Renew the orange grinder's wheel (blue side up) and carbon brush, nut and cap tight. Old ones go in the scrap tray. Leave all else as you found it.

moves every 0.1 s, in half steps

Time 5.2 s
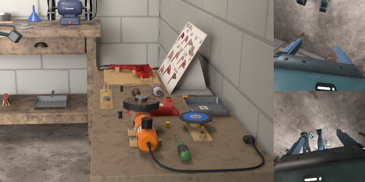C516 R406578515499600500535500406110e374536448 L367573594500600500465500594110e305530635

hold
B502501499
B507502497
B515505495
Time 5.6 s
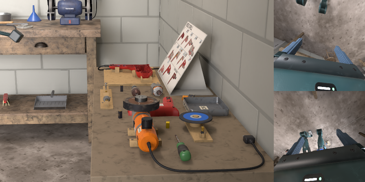C516 R408578516499600500534500406110e375536449 L369573594500600500466500594110e307530636

B522507492
B529509489
B536511486
B542514484
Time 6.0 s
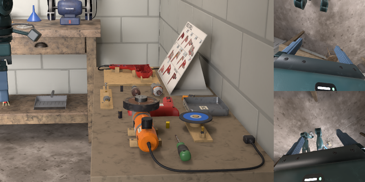C516 R419578520499600500531500405110e382536454 L384573600500600500469500595110e321530643

B547515483
B552516481
B557517479
B560519477
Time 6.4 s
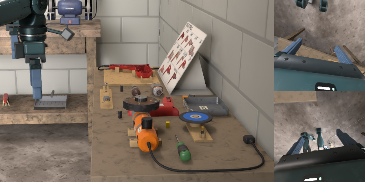C516 R438578527499600500525500403110e397536463 L408573609500600500475500597110e346530655

B563520476
B566520475
B566520475
B566520475
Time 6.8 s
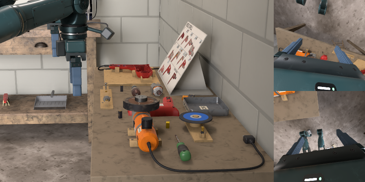C516 R463578533499600500517500401110e416536473 L438573618500600500483500598110e380530668

B566520475
B566520476
B563520476
B560519477
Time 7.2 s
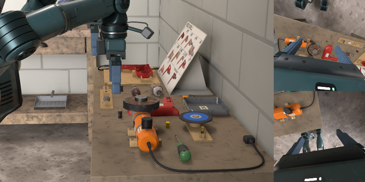C516 R484579538499600500511500401110e436536481 L466573623500600500489500599110e415530679

B556517479
B552516481
B548515482
B543513484
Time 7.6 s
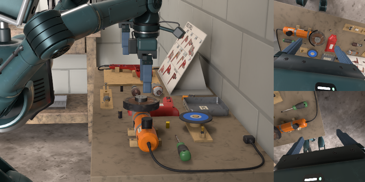C516 R506578541499600500504500400110e453536487 L494573627500600500496500600110e444530685

B536511486
B529510489
B523508491
B516505494
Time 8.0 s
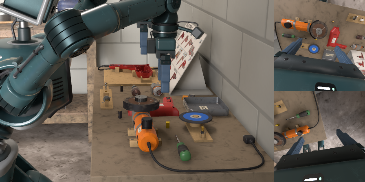C516 R517578541499600500500500400110e463536490 L507573628500600500499500600110e462530688

B509502497
hold
hold
hold
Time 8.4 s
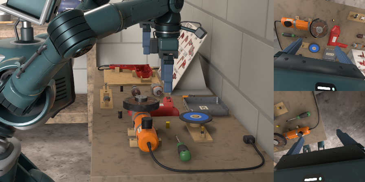C516 R518578541499600500500500400110e465536490 L508573628500600500500500600110e464530689

hold
hold
R498504520500526500460 L498508520500514500500
R494510541500556500460 L494520541500530500500
R491514558500576500460e503472534 L493532566500546500500
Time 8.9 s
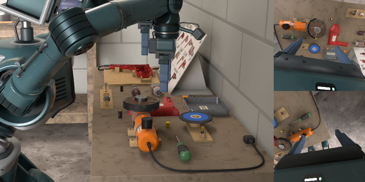C516 R517580545499600500480500402097e465535492 L508575632500600500511500599110e464533693

R489516564502586501460e500466542 L490540583500558500500
R490514567503590499467e502468548 L487544591500564500500
R489516568503592499500e501468552 L488544593500568500500
R490516567502592501500e503472553 L488544593500570500500
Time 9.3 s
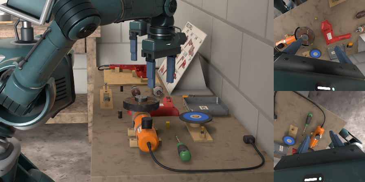C516 R515583560499600501423500437061e466527503 L506584652501600500555500583110e458546709

R490516567502592501500e510482548 L488544593502570501500
R490516567500592500500 L489546596502568501500
R490516567502592501500e507484554 L488544593500568500500
R492514568503594499500e507488554 L487544591500568500500
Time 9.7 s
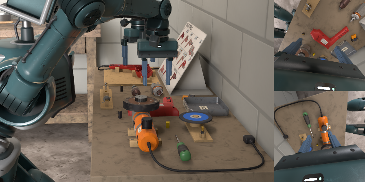C516 R513587575499600501400499501055e467523515 L503594673500600499590500544110e448561720

R490516567503594499500 L489540584500562500500
R489516568500592500500e503490560 L491532565502548501500
R489516568500592500500 L494520545502534501500
R491518565502592501500e500494561 L498510522500518500500
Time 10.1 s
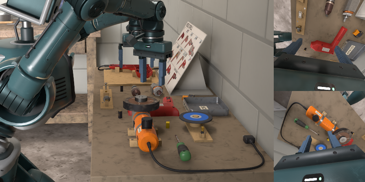C516 R511590590500600501425500566055e468520529 L501601688499600500600501508110e440570725

R490518567502594501500e500498561
R489518568502594501500e497498566
R490518567503592499500e497502563
R490518567503594499500e501510559 L500500500
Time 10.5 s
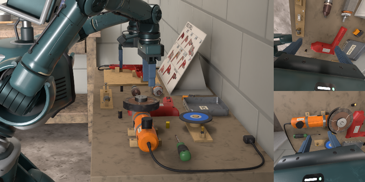C516 R509595605501600501486499599055e468520543 L501602689500600500600500506110e439570725

R489518564502592501500e509518555
R490520567502592501500e517524550
R490520567502592501500e521530546
R490522562502590501500e522534544
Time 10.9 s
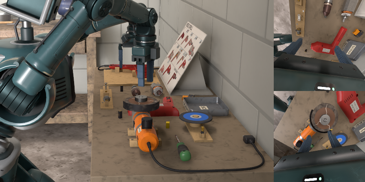C516 R506599620500600500554500584055e471526555 L501602689500600500600500506110e439570725

R493524554500584500500e522536537
R494528536500570500500e524532522
R497528517502550501500e515520509
R500518504502528501500e505508503
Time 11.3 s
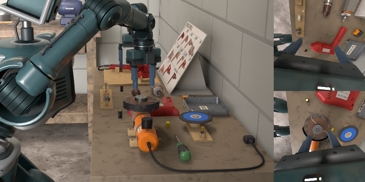C516 R505605628500600500588500547055e476532560 L501602689500600500600500506110e439570725

R500506500
hold
R500500500500500500500
hold
hold
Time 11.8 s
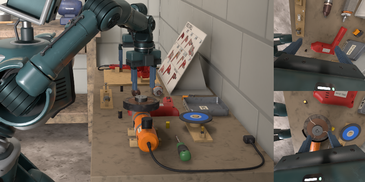C516 R505605628500600500590500543055e476532561 L501602689500600500600500506110e439570725

R495508501500512500500
R492518502501522498500
R492524502501526498500
R492524502500528500500
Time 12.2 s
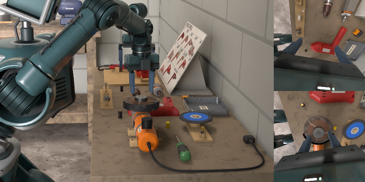C516 R503609628500600500596500527055e475532562 L501602689500600500600500506110e439570725

R495526501500528500500
R500526500500528500500
R500522500502526501500
R500518500502520501500
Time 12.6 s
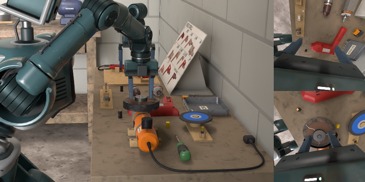C516 R503615628500600500600500507055e474532564 L501602689500600500600500506110e439570725

R500510500500512500500
hold
R500500500
R500500500500498500460
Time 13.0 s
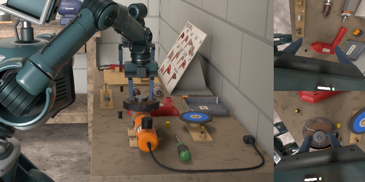C516 R503616628500600500600500504055e474532565 L501602689500600500600500506110e439570725

R500500500500498500460
R500500500500500500460
R500500500500500500460
R500500500500500500490
R500500500500500500490
R500500500500500500490
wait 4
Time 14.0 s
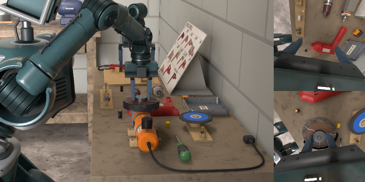C516 R503616629500600500600500505041e474532565 L501602689500600500600500506110e439570725

R498500499500456500500
R498500499498412499500e540528473
R500500500498396499500
R500500500498392499500
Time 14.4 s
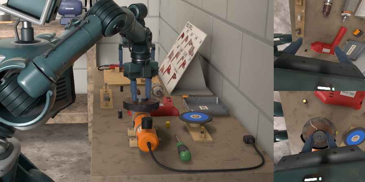C516 R503615629500600500589500545041e480537560 L501602689500600500600500506110e439570725

R500500500498392499500
R500500500497394501500
R500500500497394501500
R500500500497396501500
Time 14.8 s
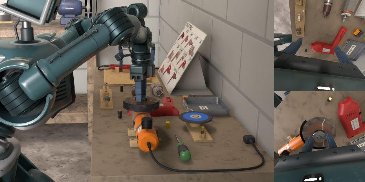C516 R503615628500600501519499598041e485542557 L501602689500600500600500506110e439570725

R500500500497394501500
R500502500498396499500
R500502500498394499500
R500502500497392498500
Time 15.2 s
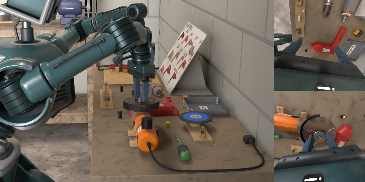C516 R503615628500600501443499582041e490548554 L501602689500600500600500506110e439570725

R500502500497394498500
R500502500497396498500
R500502500497396498500e506514501
R499502502497392498500
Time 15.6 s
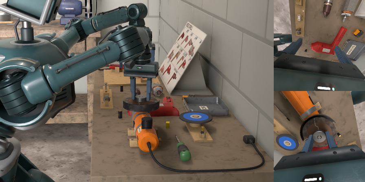C516 R503615628500600501401499515041e492553554 L501602689500600500600500506110e439570725

R499502502497394498500
R499502502498394499500
R499502502498394499500
R499502502498394499500
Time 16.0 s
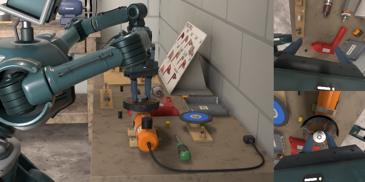C516 R503615628500600500421500439041e494557554 L501602689500600500600500506110e439570725

R499502502500394500500
R499502502500394500500
R499500502498394499500e501502498
R499500502498394499500
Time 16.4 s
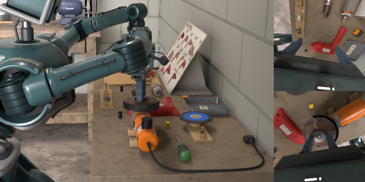C516 R503615628500600500488501401041e495560553 L501602689500600500600500506110e439570725

R499498502498394499500
R497496501497394501500
R497496501496392500500
R497494501497402498500
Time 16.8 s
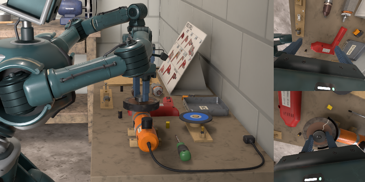C516 R503615628500600501564501423041e496563553 L502602689500600500600500506110e439570725

R499494502498438499500
hold
hold
hold
